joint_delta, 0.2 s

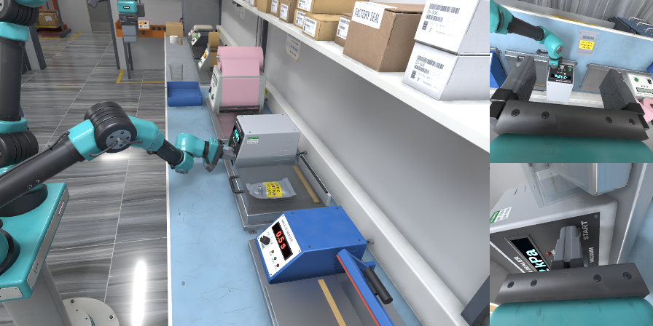R joints -26 68 83 -137 50 49, 811 170 941, 95 -1 -31, -31 0 -95, 0. L joints -29 10 76 -18 103 26, 478 230 1390, 0 0 -100, 0 100 0, 94. Camera 590 -902 1605, 22 82 -54, 97 -22 6

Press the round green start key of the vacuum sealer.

R501502495501498497500
